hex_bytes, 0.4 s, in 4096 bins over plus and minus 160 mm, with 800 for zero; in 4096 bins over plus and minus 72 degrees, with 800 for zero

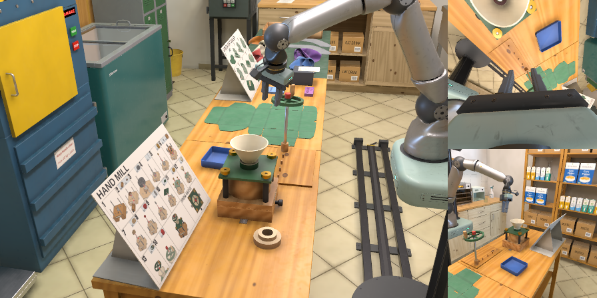R 136 526 1356, -3 94 33, -77 -23 59, 36. Base. Camera 851, -1 46 89, 100 2 0

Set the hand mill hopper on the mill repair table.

C2B6686FF7997A9A42B3A800800800
